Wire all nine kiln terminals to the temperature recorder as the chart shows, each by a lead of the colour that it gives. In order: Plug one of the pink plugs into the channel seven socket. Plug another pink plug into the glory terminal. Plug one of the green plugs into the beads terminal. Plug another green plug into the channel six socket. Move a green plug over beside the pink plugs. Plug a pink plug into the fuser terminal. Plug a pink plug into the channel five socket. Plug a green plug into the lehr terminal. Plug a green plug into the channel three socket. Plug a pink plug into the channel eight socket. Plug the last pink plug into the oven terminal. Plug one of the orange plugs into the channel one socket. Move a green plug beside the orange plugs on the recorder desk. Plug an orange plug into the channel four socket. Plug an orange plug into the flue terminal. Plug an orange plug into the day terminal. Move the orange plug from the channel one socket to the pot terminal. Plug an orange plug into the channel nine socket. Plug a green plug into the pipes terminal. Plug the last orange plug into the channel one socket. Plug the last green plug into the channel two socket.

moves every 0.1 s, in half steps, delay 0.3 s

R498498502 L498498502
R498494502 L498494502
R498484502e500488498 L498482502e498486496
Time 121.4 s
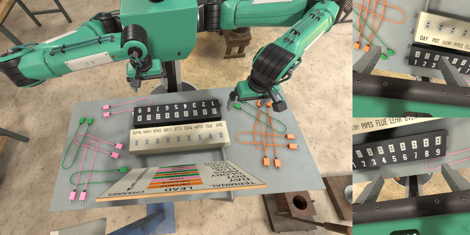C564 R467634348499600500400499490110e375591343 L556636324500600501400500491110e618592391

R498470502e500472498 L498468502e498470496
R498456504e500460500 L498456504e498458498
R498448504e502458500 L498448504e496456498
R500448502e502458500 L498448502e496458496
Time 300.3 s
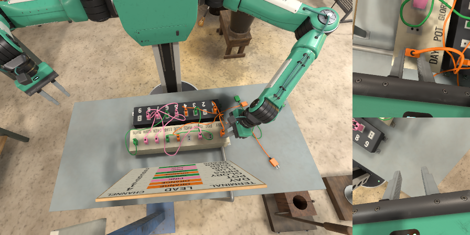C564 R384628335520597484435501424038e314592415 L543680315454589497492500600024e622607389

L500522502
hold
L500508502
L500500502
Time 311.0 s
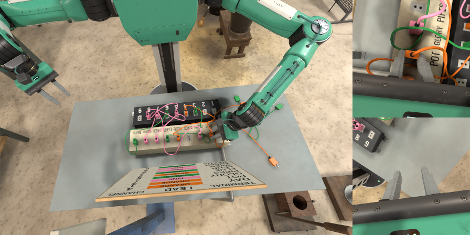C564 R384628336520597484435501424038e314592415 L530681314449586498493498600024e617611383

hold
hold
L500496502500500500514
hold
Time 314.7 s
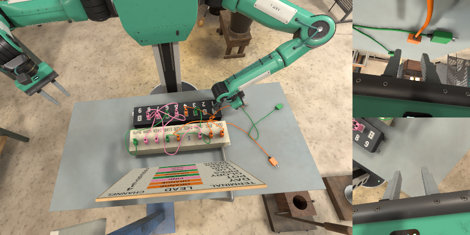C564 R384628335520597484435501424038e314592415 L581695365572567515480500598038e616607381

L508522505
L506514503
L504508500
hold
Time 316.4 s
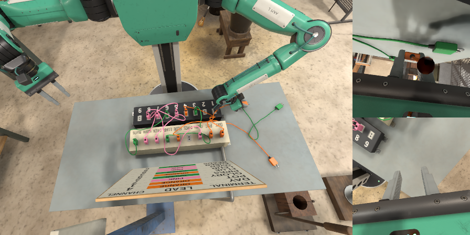C564 R384628335520597484435501424038e314592415 L583699365574567513482500598024e615609380

L412432456492502543500
L407438458492502543500
L403442461494504546500e495476491
L397446463494504546500
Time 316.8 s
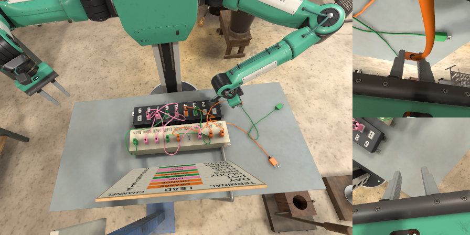C564 R384628335520597484435501424038e314592415 L568681356554584508485500599024e618599382

L391452466494504546500
L386458470494502546500
L382462473494502544500e475506470
L378464477496504542500e469506463
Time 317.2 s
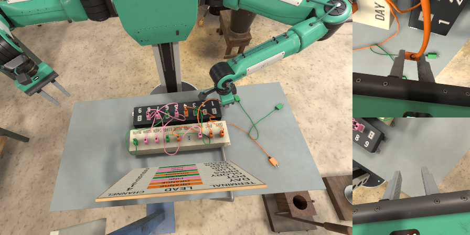C564 R384628335520597484435501424038e314592415 L546668347523597503487500599024e617594380

L373470483496502540500e462514458
L369474486497502538500e452526453
L368482490495502534500e446528451
L368490494495502530500e438530448
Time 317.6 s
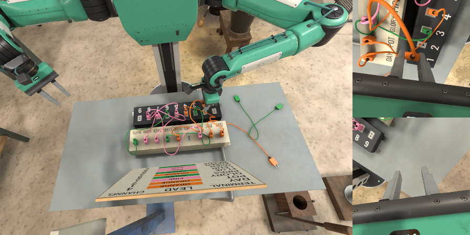C564 R384628335520597484435501424038e314592415 L520660340491600499489500599024e611595373

L367498502498502526500e425532445
L369506506498500522500e418534446
L373518511498500520500e414536452
L378530515499500516500
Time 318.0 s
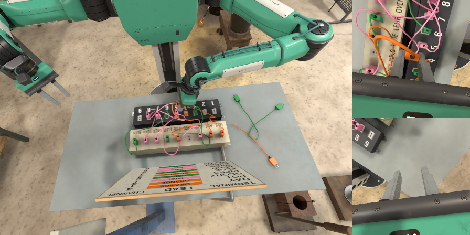C564 R384628335520597484435501424038e314592415 L491655338466594496491501600024e599600362

L385548524499500512500
L395562529499500508500
L415572526497500506500
L436576524498500504500
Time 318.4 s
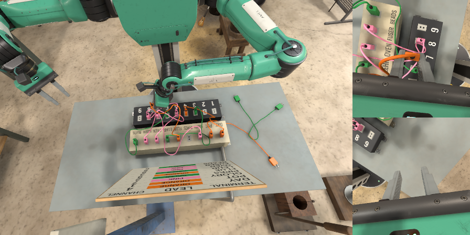C564 R384628335520597484435501424038e314592415 L462659339454589496491500600024e580607351

L458572518
L479558512500500502500
L495534508
L500510504
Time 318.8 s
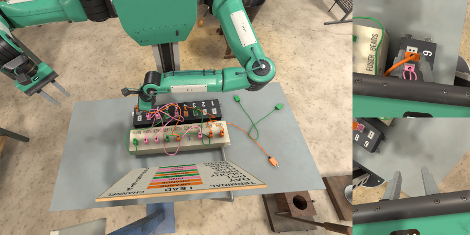C564 R384628335520597484435501424038e314592415 L443674344450586496492500600024e563620348

hold
hold
L500518500500500496500e488498497
L500534498503500492500
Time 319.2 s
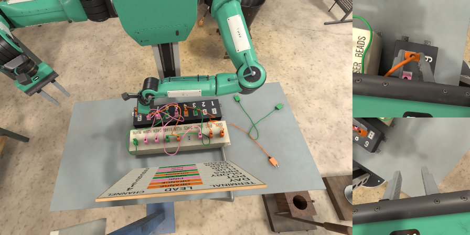C564 R384628335520597484435501424038e314592415 L440682346449586496492500600024e560625349

L500528500
L502514502500498498500
L502508502
L502506502
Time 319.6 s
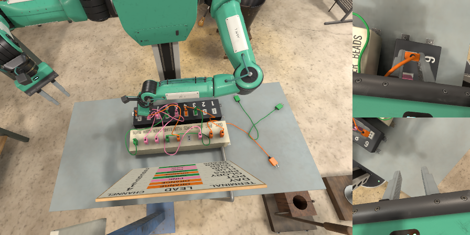C564 R384628335520597484435501424038e314592415 L439687345452588497492499600024e558626348

L502508502
L502512502
L502516502
L502520502
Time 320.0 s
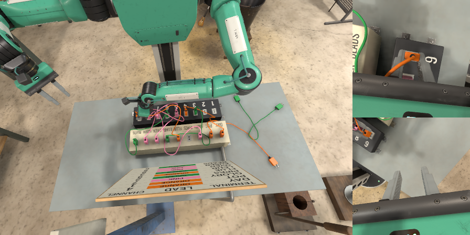C564 R384628335520597484435501424038e314592415 L439689345453588496491499600024e557627349

L502524502
L502524502
L502522502
L502514502500500498500
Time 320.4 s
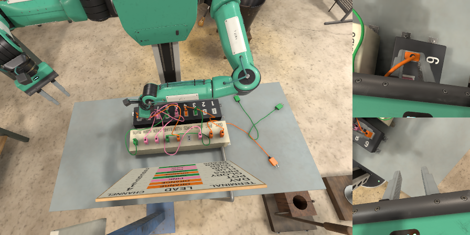C564 R384628335520597484435501424038e314592415 L439692345452588496491500600024e557629350

L502506502
L502498502
L502496502
hold
hold
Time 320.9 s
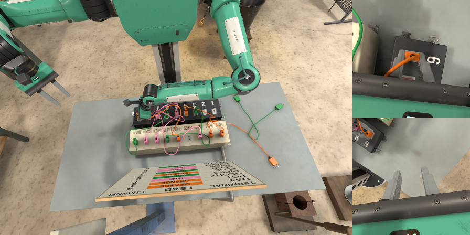C564 R384628335520597484435501424038e314592415 L439693345452588496491500600024e557630350

hold
L502496502500500500514
hold
L502496502
hold
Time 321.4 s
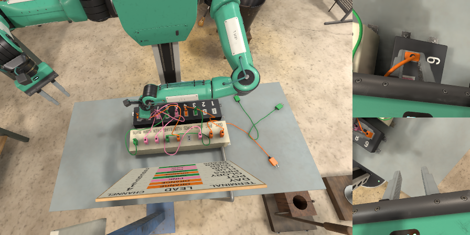C564 R384628335520597484435501424038e314592415 L439693345453588496491500600024e557630350

L504494502
L514474503
L528448503500498498500
L550426503501496492500e533442489
